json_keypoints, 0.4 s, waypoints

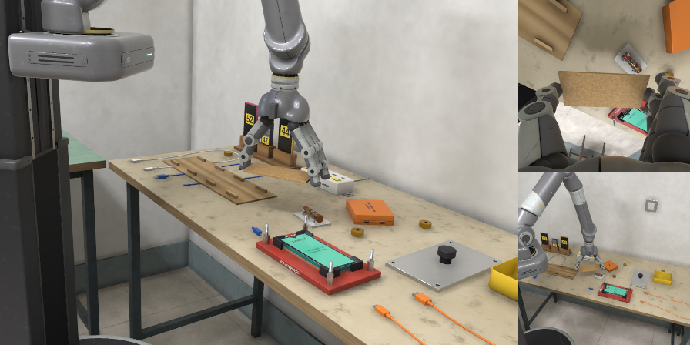R 471 79 122, 1 0 -100, 96 -29 1, 145, tips 0 -85 176, 30 96 176, 0 83 179, -30 94 176. Base. Camera 553 -1050 458, -11 95 -30, 99 13 5
{"arm": {"points": [469.7, 79.2, 242.1, 391.5, 103.1, 121.5, 549.6, 55.4, 122.7], "thumb": [0.0, -85.3, 176.2], "index": [30.3, 96.0, 176.2], "middle": [0.0, 83.2, 178.9], "ring": [-30.3, 94.3, 176.5]}, "base": [0.0, 0.0, 0.000]}

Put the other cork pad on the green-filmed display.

{"arm": {"points": [469.4, 79.5, 242.2, 398.6, 101.0, 121.6, 542.3, 57.7, 122.8], "thumb": [0.0, -77.0, 179.2], "index": [30.3, 96.4, 176.0], "middle": [0.0, 70.8, 182.3], "ring": [-30.3, 94.4, 176.4]}, "base": [0.0, 0.0, -0.194]}
